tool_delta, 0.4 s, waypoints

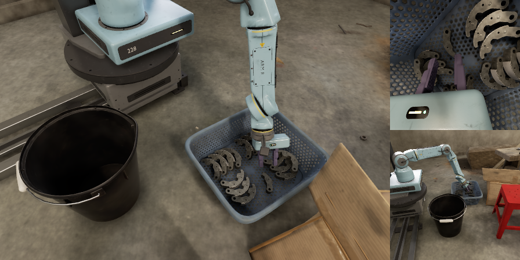R 217 654 403, 11 86 -50, -99 9 -7, 33. Camera 743, 0 77 64, 100 0 0

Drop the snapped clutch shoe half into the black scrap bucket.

R499495576499496501500
